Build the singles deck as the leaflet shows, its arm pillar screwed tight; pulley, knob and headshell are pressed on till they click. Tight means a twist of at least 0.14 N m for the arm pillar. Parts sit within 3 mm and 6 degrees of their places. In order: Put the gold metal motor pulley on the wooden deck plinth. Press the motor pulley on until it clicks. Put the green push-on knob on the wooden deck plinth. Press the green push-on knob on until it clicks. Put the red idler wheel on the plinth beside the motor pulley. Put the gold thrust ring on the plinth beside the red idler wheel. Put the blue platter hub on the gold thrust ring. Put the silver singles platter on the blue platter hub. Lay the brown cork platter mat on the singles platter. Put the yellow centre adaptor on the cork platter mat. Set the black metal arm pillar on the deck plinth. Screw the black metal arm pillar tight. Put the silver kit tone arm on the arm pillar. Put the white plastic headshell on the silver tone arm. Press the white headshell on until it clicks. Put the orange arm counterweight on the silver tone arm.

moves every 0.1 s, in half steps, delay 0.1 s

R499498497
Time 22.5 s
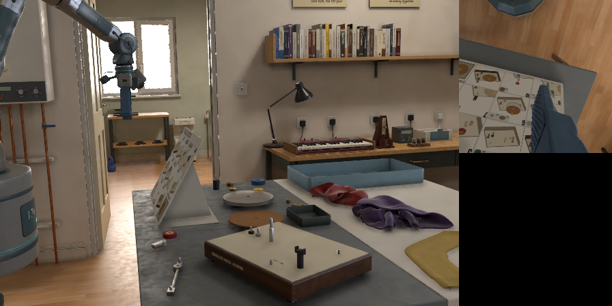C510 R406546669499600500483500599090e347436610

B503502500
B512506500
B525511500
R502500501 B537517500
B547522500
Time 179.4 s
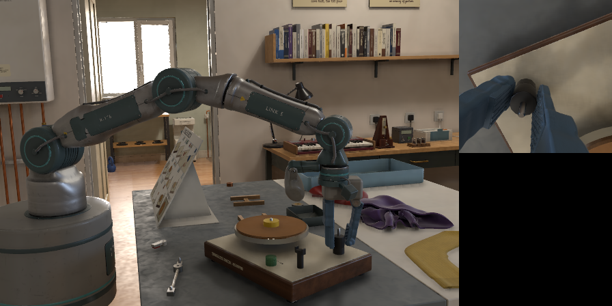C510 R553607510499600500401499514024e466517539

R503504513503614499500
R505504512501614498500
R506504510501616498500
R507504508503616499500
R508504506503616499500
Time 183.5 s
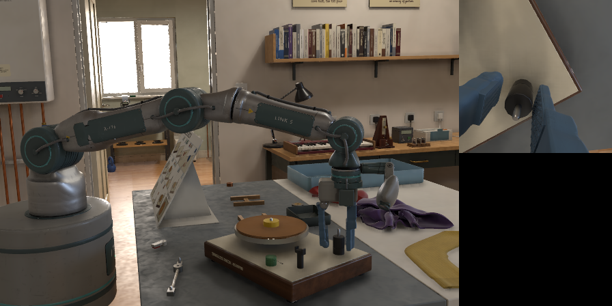C510 R560608509500600500599500489037e470528538

R491496518501388498500
R488496514500388500500
R487496513500388500500
R483496512500390500500
R480496508500390500500
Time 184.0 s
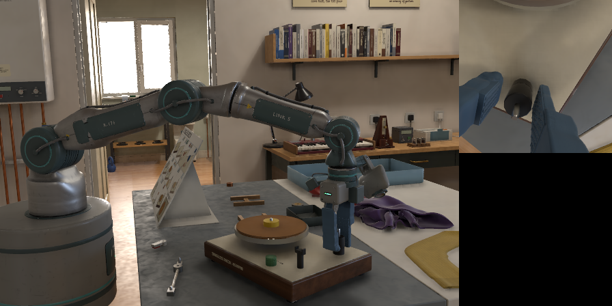C510 R558608513501600501562499579037e469523540

R482496504500388500500
R481498502499388502500
R480496499499388502500
R482496496500388500500
R484496492500388500500
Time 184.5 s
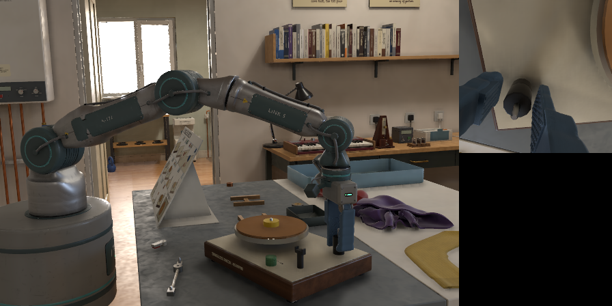C510 R554608514499600501466499594037e467517540

R487496489500390500500
R487498489499390502500
R491498487497388501500
R494496486498396499500
R500496491500434500500
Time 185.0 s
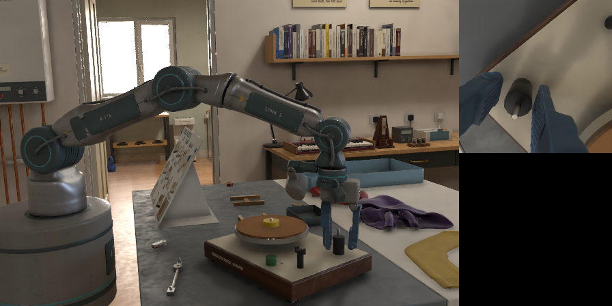C510 R552608511499600500402499521037e466515539

R503498499500474500463
R503498504
hold
hold
hold
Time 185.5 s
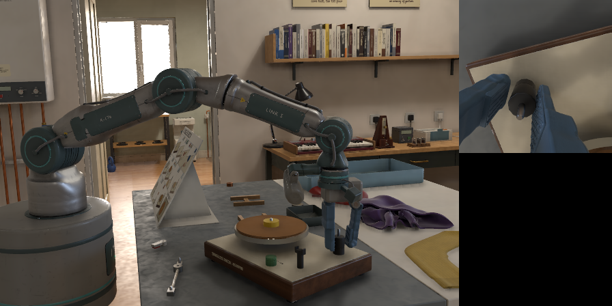C510 R553608510499600500400499491025e466517538

hold
R496496503500508500500
R497496505500546500500
R499496511500586500500
R501496512500608500500
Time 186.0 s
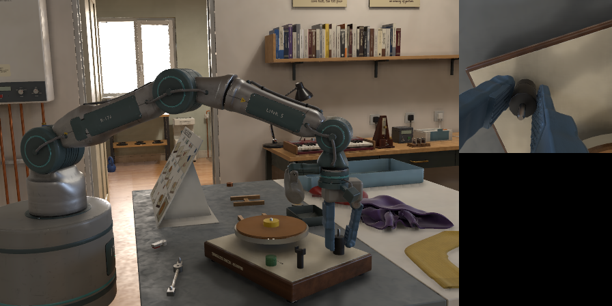C510 R553608510499600500400499504024e466517539

R501496512501610498500
R504496511501612498500
R504496509501612498500
R505496507501612498500
R506496505501612498500
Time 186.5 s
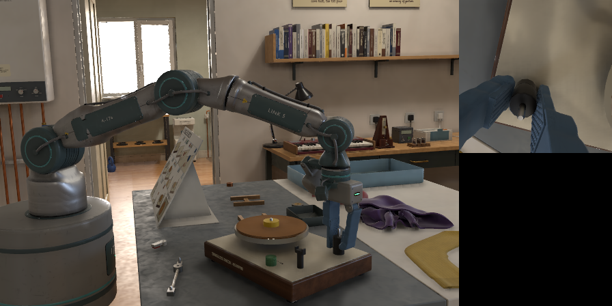C510 R554608512499600501449499586024e467518540

R507496504501612498500
R506496501501612498500
R505496498501612498500
R504496497501612498500
R503496495501612498500
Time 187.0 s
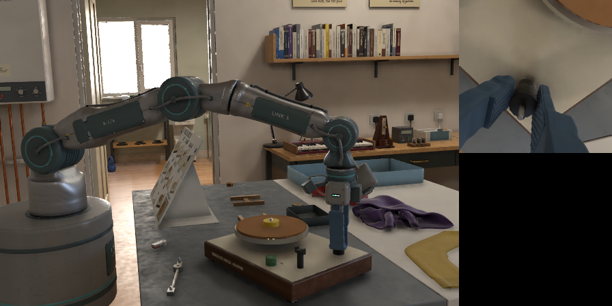C510 R557608512500600501546499589024e468522539

R501496494501612498500
R499496493499612497500
R497496492499612497500
R495496493499612497500
R492496494499612497500
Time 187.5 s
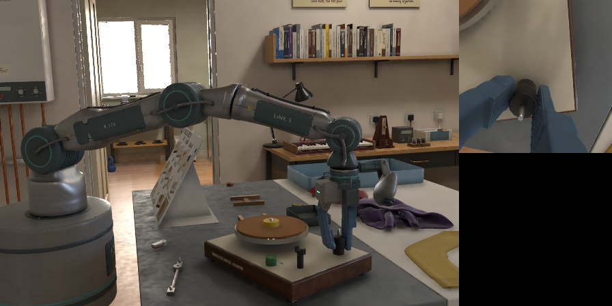C510 R559608510500600500600500508024e469525538

R492496494499612497500
R489496495499612497500
R488496496499612497500
R487496498499612497500
R487496500499610497500
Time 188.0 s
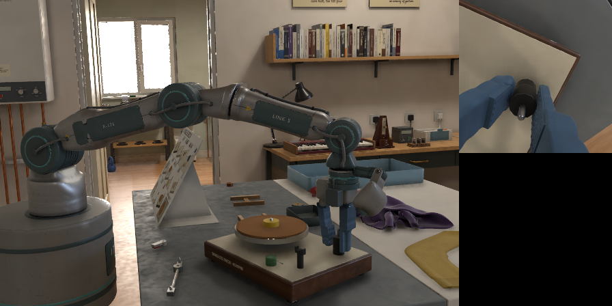C510 R557608507500600500560500420024e469525537

R486496502499604497500
R490496502498566499500
R494496504498526499500
hold
R498496504
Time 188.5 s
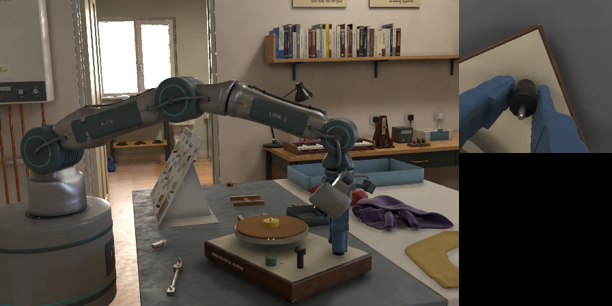C510 R555608506500600500494500400024e467521537

hold
hold
R498496504498498499513
hold
hold
hold
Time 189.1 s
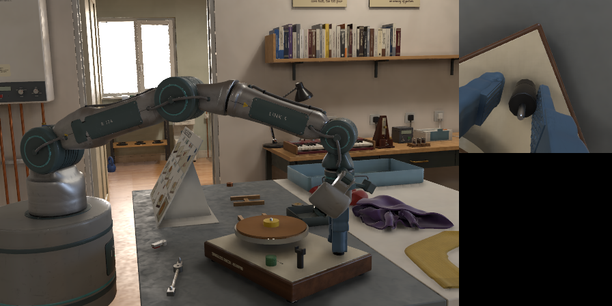C510 R555608506500600499494499400037e467521537

hold
R498496499500500500500
R497496496500492500500
R502496496499454502500
R508498502499414502500
R513498506500392500500
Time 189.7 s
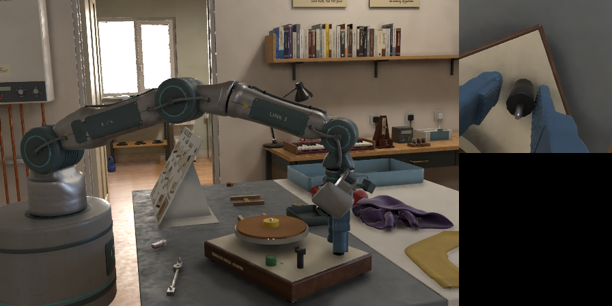C510 R556608506500600499507499400037e468523537

R511498510500388500500
R507496513498388499500
R505498516498390499500
R504496515500390500500
R501496516500388500500
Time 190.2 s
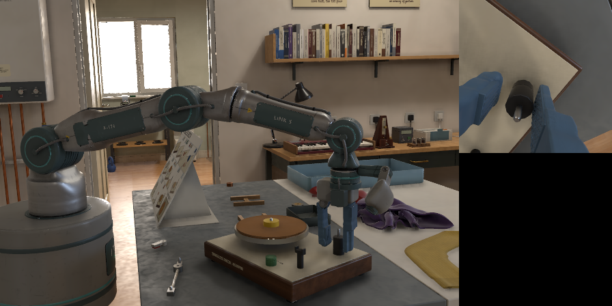C510 R559608508501600499587499451037e470527538

R498498517500388500500
R494496517500388500500
R489496517500388500500
R487496516500388500500
R486496515500390500500
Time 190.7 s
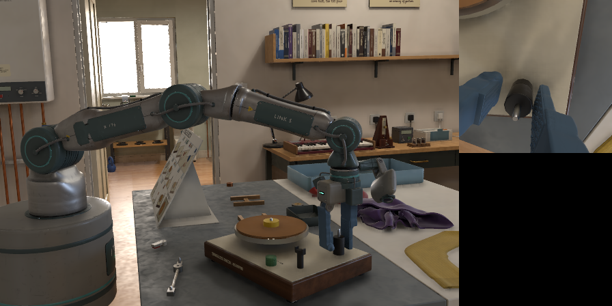C510 R559609512501600500588499548037e469525539

R483498512500390500500
R483496507500388500500
R482494504499388502500
R481496502499388502500
R480496499500388500500
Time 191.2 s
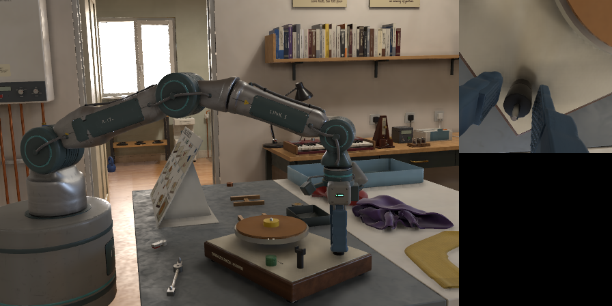C510 R556608514500600501506499600037e468519540

R482496496500390500500
R484496492499390502500
R487498491499388502500
R488498487499388502500
R491496487499388502500
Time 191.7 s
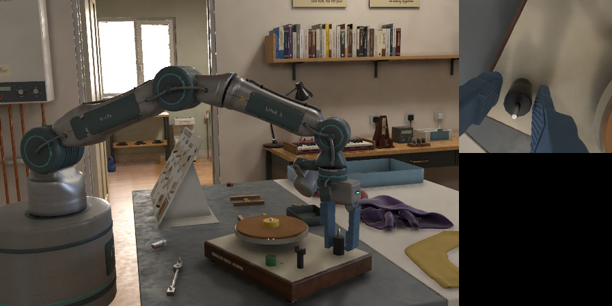C510 R552608512499600501419499558037e466515540

R494496486499396502500
R499498493500434500500
R504498497500474500463
R504496502
hold
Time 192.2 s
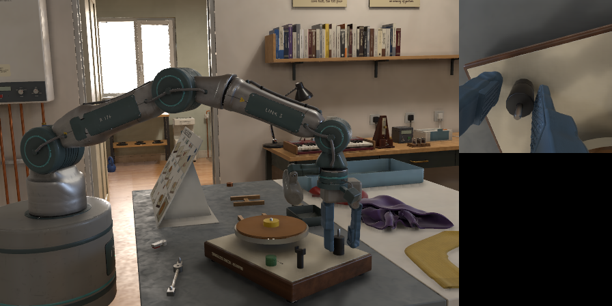C510 R552608509499600500400499491037e466517538

hold
hold
hold
R496496503498508499500
R498496508498546499500
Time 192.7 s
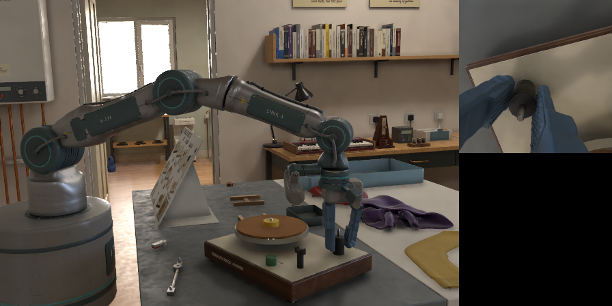C510 R553608509499600500400499492025e466518538

R499496511500586500500
R500496513501608498500
R503496513501612498500
R504496511501612498500
R506496510501610498500
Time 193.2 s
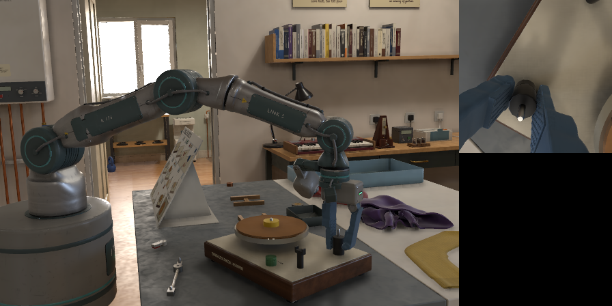C510 R553609512499600501426499567024e467517539

R507496508501610498500
R508496506501612498500
R507496504501612498500
R508496502499612497500
R507496499499612497500
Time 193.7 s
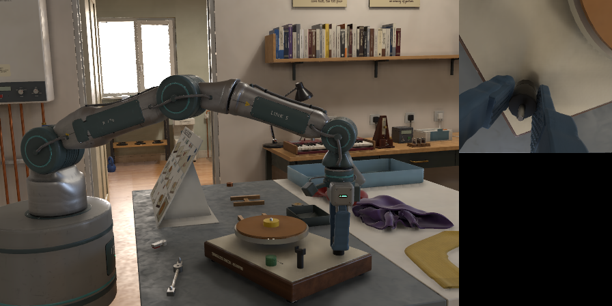C510 R556609513499600501517499599024e468521540

R506496496499612497500
R504496496499612497500
R502496492499612497500
R499496493499612497500
R497496492499612497500
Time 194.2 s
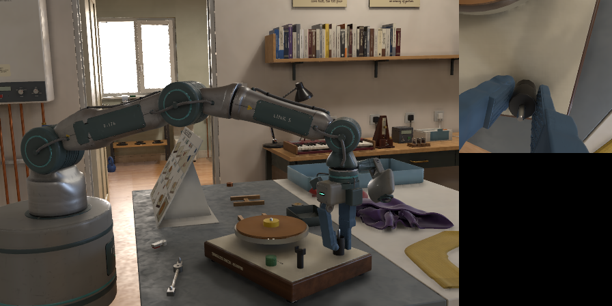C510 R559609511500600501593499538024e469524539

R496496491499612497500
R493496492499612497500
R490496493499612497500
R489496495499612497500
R487496496498612499500
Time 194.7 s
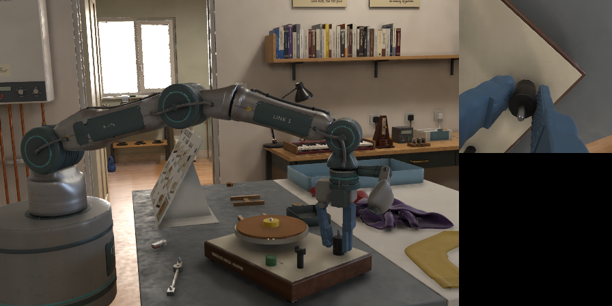C510 R558609508500600500581500441024e469525538

R486496497498612499500
R485496499498612499500
R486496502498604499500
R489496504498566499500
R494496504
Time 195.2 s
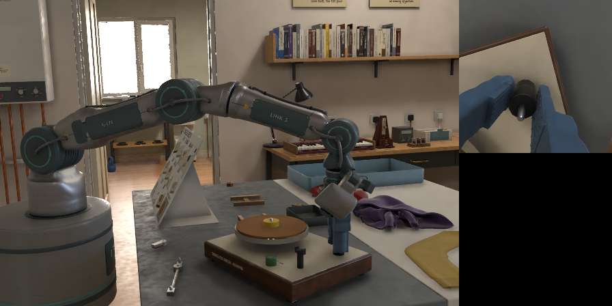C510 R556609506500600500498500400024e468523537

R496496503498504499500
hold
hold
R496496503498498499512
hold
hold
